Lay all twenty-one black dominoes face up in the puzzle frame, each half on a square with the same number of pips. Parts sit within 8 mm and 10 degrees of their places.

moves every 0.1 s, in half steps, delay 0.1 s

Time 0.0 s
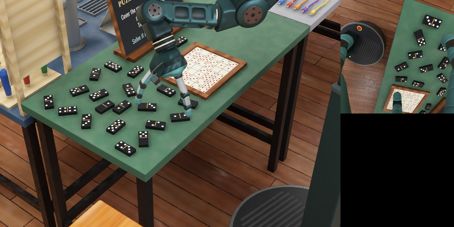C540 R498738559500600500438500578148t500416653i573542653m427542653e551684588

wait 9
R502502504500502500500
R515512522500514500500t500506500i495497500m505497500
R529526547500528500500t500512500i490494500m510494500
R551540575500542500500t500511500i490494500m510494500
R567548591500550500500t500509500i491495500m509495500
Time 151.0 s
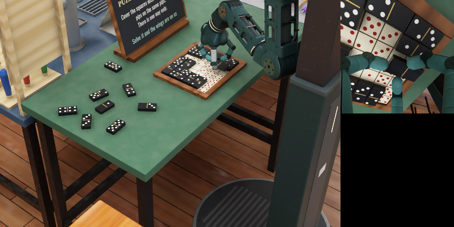C540 R539780660511599500578491438033t500476635i522513637m478512637e580732593

R502516500
R502514502
R504510502
R506506501
hold
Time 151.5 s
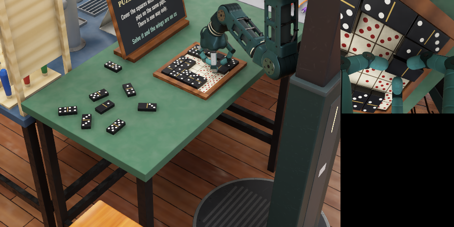C540 R540784660511599499578491438033t500476635i522513637m478512637e580732592

hold
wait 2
R500500500t500499500i497499498m502499498
Rt500497501i500500499m499500499
Rt500494501i504502500m496502500
Rt500494501i505503500m495503500
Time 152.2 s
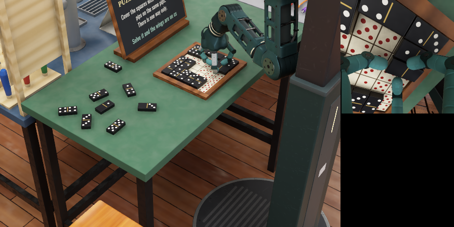C540 R540784660511599500578491438037t500473636i523513636m477513636e580732592

hold
hold
R500496500
R500486500
R491474495500494500500
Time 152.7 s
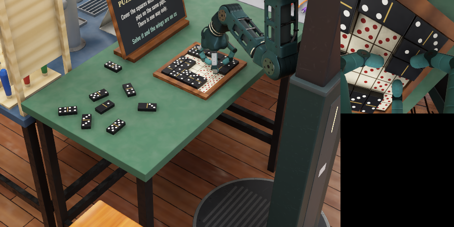C540 R540783660511599500578491438046t500469637i527516636m473516636e580732592

R477464489498484502500
R447462474498470504500
R412464456496456504500
R391474440494446505500
R382484437495444507500
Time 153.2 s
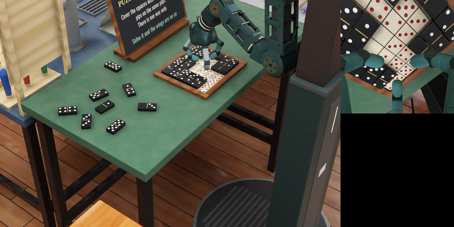C540 R523774651509600501594492466046t500469637i527516636m473516636e580733599

R382492435495444507500
R382496435494444505500
R382498435494442505500
R382500435494442505500
R382500437496444504500
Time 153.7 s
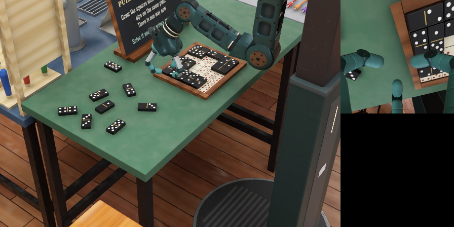C540 R492773633505600501598495518046t500469637i527516636m473516636e565734611

R382500437496444504500
R384500437496444504500
R384500437496444504500
R382500437496442504500
R382502437496442504500
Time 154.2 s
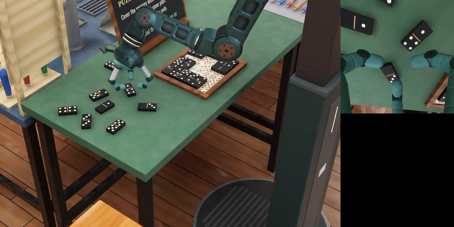C540 R461773616502600501576498565046t500469637i527516636m473516636e537727615

R397502445496450504500
R423502460498464504500
R453502477498478502500
R481502490498490502500
hold
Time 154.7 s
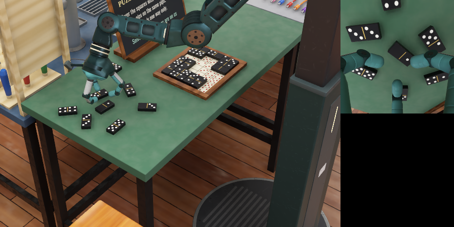C540 R444774606501600500553499585046t500469637i527516636m473516636e518717614

hold
hold
hold
hold
R498500500
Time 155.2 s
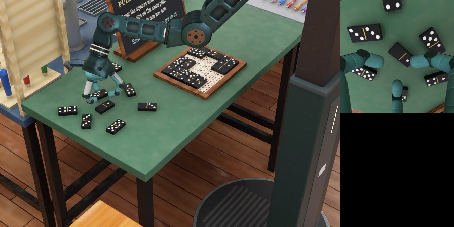C540 R444774606500600500553500585046t500469637i527516636m473516636e519717614

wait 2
R500500500
hold
R500504500
R500524500
R502546500
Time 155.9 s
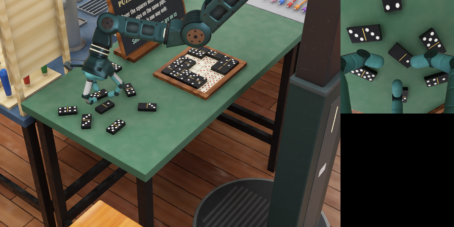C540 R443776606500600500553500585046t500469637i527516636m473516636e519717614

R502554500
R500548500
R500530500
R500516500
hold
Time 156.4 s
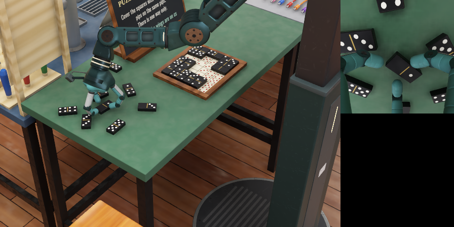C540 R444786606500600500553500585046t500469637i527516636m473516636e518716614

hold
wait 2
Rt500504500i495497500m505497500
Rt500510500i490494500m509495500
Rt500511500i490494500m510494500
Rt500511500i490494500m510494500
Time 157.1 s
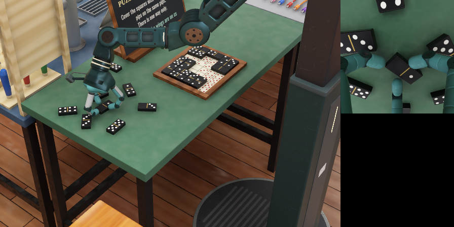C540 R444786606500600500553500585034t500475637i522513637m478513637e518716614

Rt500497499i497499498m502499498
Rt500496498i496498496m503498496
R502498500t500496498
R502486500
R504474504
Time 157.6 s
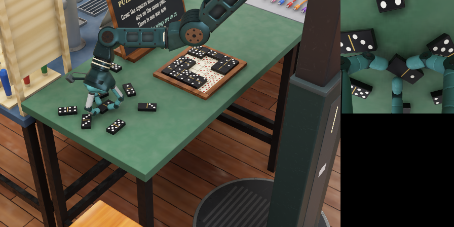C540 R444786606500600500553500585034t500475635i522512637m478513637e518716614

R509466507
R524460517500510500500
R546452529502528500500
R567454543502542502500
R585464557502552504500
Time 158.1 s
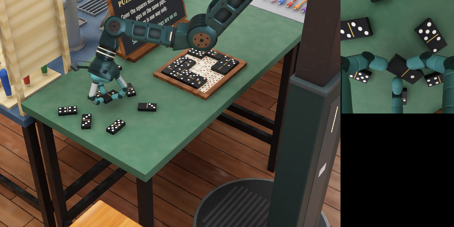C540 R451775611499600501564500577034t500475635i522512637m478513637e530724615

R598478563500558504500
R602488567500560504500
R602496567502558502500
R602500567502558502500
R600502567500558504500
